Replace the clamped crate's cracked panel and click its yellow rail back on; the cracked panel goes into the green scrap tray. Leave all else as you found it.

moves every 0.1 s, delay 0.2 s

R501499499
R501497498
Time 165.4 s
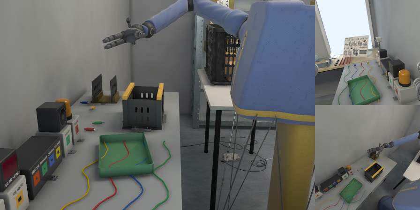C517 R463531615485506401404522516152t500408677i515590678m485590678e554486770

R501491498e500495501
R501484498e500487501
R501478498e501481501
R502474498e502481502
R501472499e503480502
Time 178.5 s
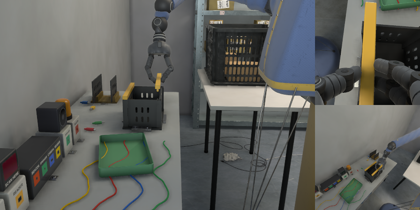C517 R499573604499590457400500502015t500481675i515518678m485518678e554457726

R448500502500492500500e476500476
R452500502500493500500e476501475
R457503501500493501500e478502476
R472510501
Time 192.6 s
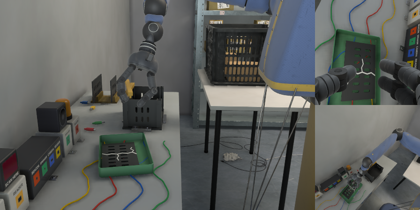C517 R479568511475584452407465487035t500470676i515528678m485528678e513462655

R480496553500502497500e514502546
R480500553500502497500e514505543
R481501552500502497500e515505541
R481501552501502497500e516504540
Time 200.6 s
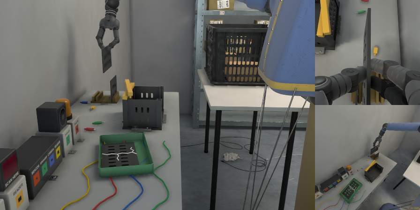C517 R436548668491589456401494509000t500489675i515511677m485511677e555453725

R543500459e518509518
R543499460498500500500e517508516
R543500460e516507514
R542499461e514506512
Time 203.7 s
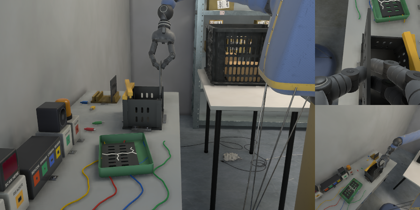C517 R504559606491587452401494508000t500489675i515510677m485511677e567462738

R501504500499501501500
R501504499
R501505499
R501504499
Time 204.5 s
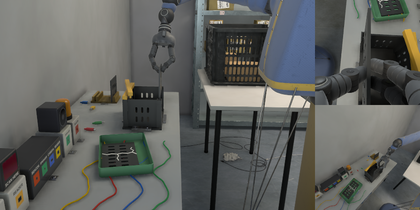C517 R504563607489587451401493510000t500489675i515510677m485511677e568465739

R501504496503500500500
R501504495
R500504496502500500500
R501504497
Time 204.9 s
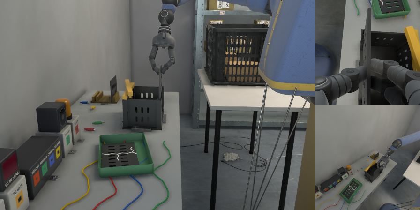C517 R504565606489588454401493509000t500489675i515510677m485511677e565465737

R501502497501500500500
Re500497499
R501499498
hold
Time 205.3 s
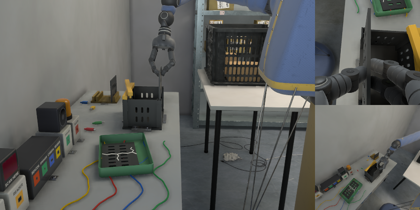C517 R504567606490589455401493509000t500489675i515510677m485511677e564465736

hold
hold
R501505499
R501512499
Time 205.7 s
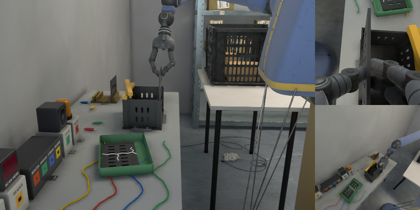C517 R504567605490589455401493509000t500489675i515510677m485511677e564464736

R501522499
R501531499
R501537499e494523499
R501537499e494522498
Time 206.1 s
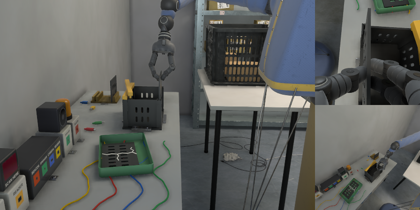C517 R504577606490589455401493509000t500489675i515511677m485511677e562470736

R501533499e497520501
R501528499
R501518499
R501510499
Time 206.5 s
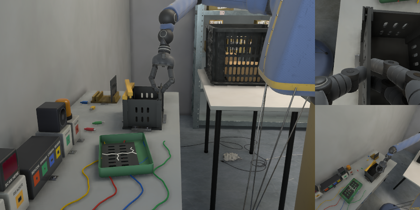C517 R504591605490589455401493509000t500489675i515511677m485511677e559478735

R501504499
hold
hold
hold
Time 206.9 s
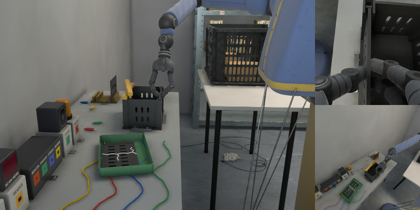C517 R504594606490589455401493510000t500489675i515511677m485511677e559480735

Rt500514494i500488495m500489496
R501500499t500499500i500499500m500499500
Rt500499500i500501500m500501500
Rt500498500i500503500m500503500
Rt500497499i500504499m500504499
R501498498t500492500i500509500m500508500
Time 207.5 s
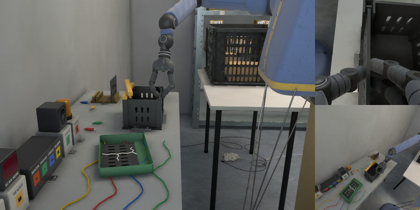C517 R504594606490589455401493510003t500487676i515512678m485512678e559481735

R501494498t500482500i500517500m500517500
R501488499t500478501i500522501m500522501
R501478499e505488502
R501467499e507481503
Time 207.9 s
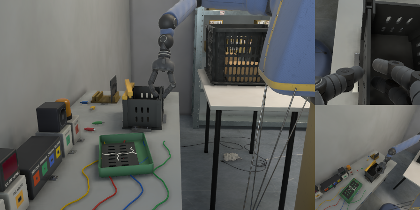C517 R504593606490589455401493510025t500475676i515523677m485523677e559480735

R500456498t500496500e509475504
R497451498e509474503
R487453498501498499500e502474497
R475458498501495498500e494475490
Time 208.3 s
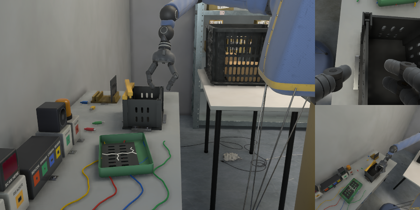C517 R504579606489589455401493510052t500462676i515537678m485537678e562470736

R461469497501492497500e483481482
R453480496501491497500e476487477
R450486497501491497500e472491473
R451487497500491498500e472490470
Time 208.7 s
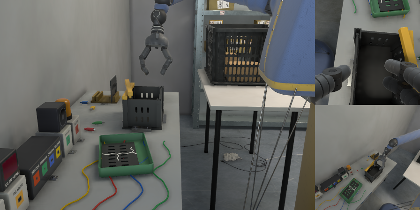C517 R492564605495589455400496501053t500461676i515537678m485537678e555461728

R457489497500492498500e475490472
R464490497501493499500
R476493498501495500500
R486495498501497500500
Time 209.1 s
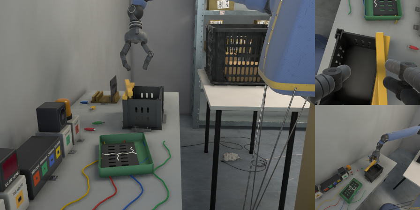C517 R472559604505589456401500489053t500461676i515537678m485537678e545456716

R494498499
hold
hold
hold
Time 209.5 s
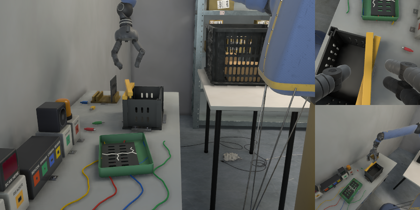C517 R467558604507590457401501484053t500461676i515537678m485537678e542455713

hold
R501503499t500504500i500496500m500496500
R501508500t500505500i500495500m500495500
R501517501
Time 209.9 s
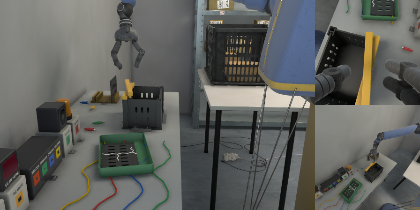C517 R467559604507590457401500485052t500462676i515537678m485537678e542456713

R500525502501500500500t500505500i500495500m500495500e495512499
R500533503t500505500i500495500m500495500e494515498
R500537503501500501500m500495500e494519499
R501536502501500501500t500505500i500495500m500495500
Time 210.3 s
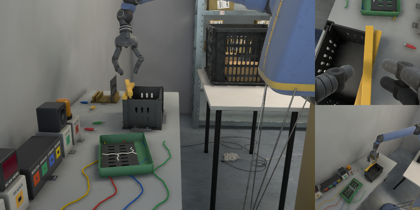C517 R466569605507590457401501485039t500468676i515530678m485531678e540460712

R501529501t500504500i500496500m500495500
R502521499t500504500i500496500m500495500
R501512498t500504500i500496500m500495500
Rt500504500i500496500m500495500
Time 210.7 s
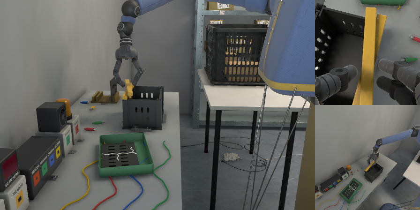C517 R466582606507591458401500485029t500473676i515526678m485525678e538467712

R501500499t500504500i500496500m500495500
Rt500504500i500496500m500495500
Rt500504500i500496500m500495500
Rt500499500i500496500m500501500
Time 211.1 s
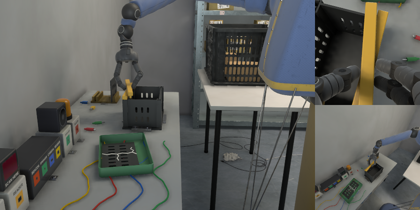C517 R466584606507591458401500485020t500478676i515521678m485520678e538468712

Rt500499500i500499500m500501500
Rt500511496i500493498m500490497
Rt500524490i500484494m500481493
Rt500532484i500477490m500475489
Rt500530485
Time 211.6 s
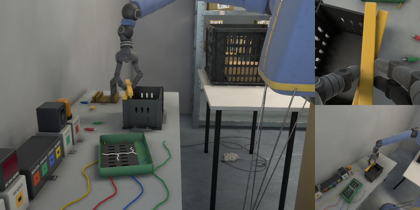C517 R466584606507591458401500485016t500480676i515519678m485518678e538468712

R501498499i500477489m500475489
R501493499
R501487499i500477490
R506478498500501500500e505489503
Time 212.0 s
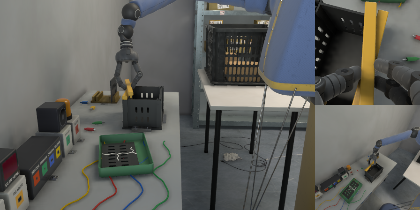C517 R466583606507591458401500485015t500481675i515518677m485518678e539468712

R514474498500502500500e510487508
R531481497500504501500e518495519
R546493496500507501500e524503527
R555499495500509501500e527507530
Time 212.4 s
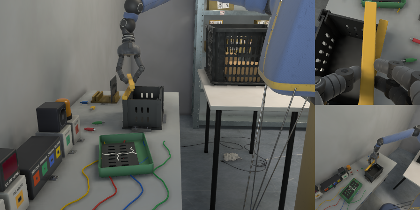C517 R472575606504591458401499488015t500481675i515518678m485518678e543464717

R555500495500509501500e526508528
R554502495500508501500e524508524
R549504495500507501500e521508520
R535511496500505500500
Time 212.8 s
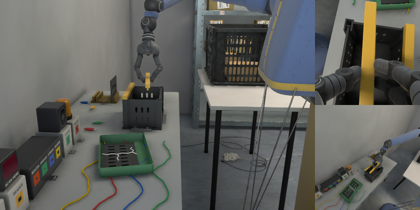C517 R494575605497591458400497501015t500481675i515518678m485518678e554466728

R519517497
R507519498500501499500
R502514499
R501507499
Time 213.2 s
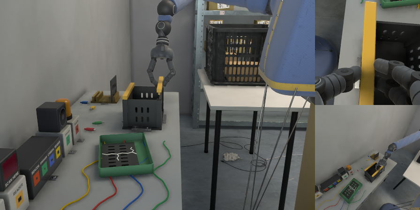C517 R504582604494591458400497506015t500481675i515518678m485518678e556471731

hold
hold
hold
hold
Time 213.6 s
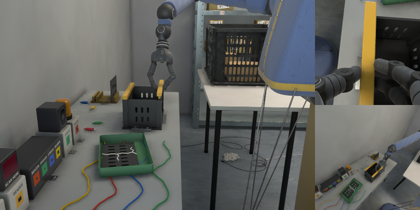C517 R504584604495591458400497506015t500481675i515518678m485518678e556472731

R500500499
R500501499
R500503499500500501500
R500504499
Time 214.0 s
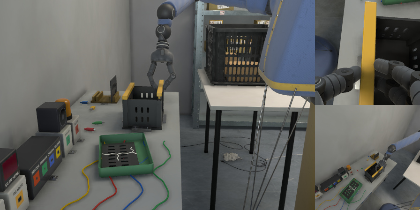C517 R504584604495591458400497506015t500481675i515518678m485518678e556472731

R501505499
R501504499
R501504498e499501499
R501504498
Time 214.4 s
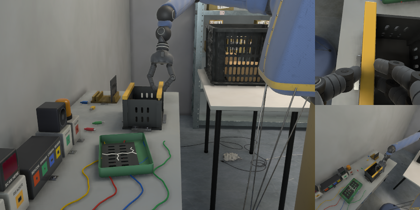C517 R504587604494591458400496506015t500481675i515518678m485518678e556474732

R500503498
hold
hold
R501504499
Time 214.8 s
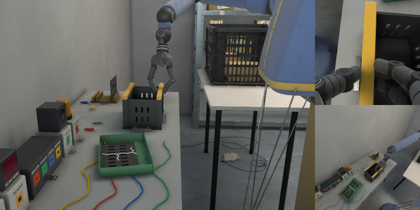C517 R504588604494591458400496506014t500481676i515518678m485518678e555474731

R501508499
R501511499
R500513499
R500514499
